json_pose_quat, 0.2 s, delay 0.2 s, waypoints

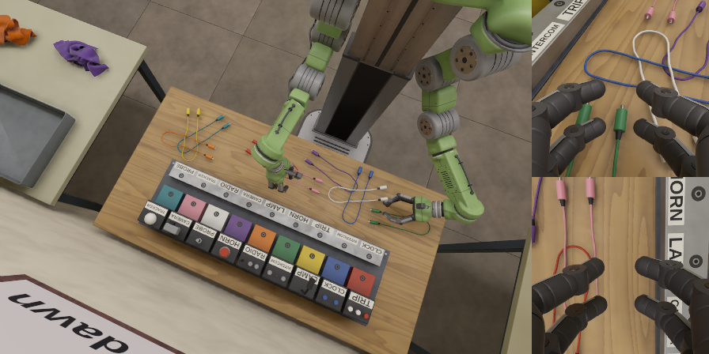R 483 -156 155, 0 26 -97, 100 0 0, 24, tips 18 -20 146, 18 20 147, -18 20 147, -18 -20 147. L 411 248 79, 26 -80 -54, -95 -31 0, 24, tips 18 20 147, 18 -20 147, -18 -20 147, -18 20 147. Base. Camera 750 -108 1237, -23 -10 -97, -40 92 0
{"right": {"position": [0.483, -0.156, 0.155], "rotation": [0.092, -0.702, -0.700, -0.094], "gripper": 0.024, "thumb": [0.018, -0.020, 0.146], "index": [0.018, 0.020, 0.147], "middle": [-0.018, 0.020, 0.147], "ring": [-0.018, -0.020, 0.147]}, "left": {"position": [0.411, 0.248, 0.079], "rotation": [0.281, 0.711, -0.517, 0.386], "gripper": 0.024, "thumb": [0.018, 0.020, 0.147], "index": [0.018, -0.020, 0.147], "middle": [-0.018, -0.020, 0.147], "ring": [-0.018, 0.020, 0.147]}, "base": [0.000, 0.000, 0.000]}

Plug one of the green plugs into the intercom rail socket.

{"right": {"position": [0.483, -0.156, 0.154]}, "left": {"position": [0.414, 0.242, 0.062], "rotation": [0.322, 0.667, -0.541, 0.398], "gripper": 0.025}}
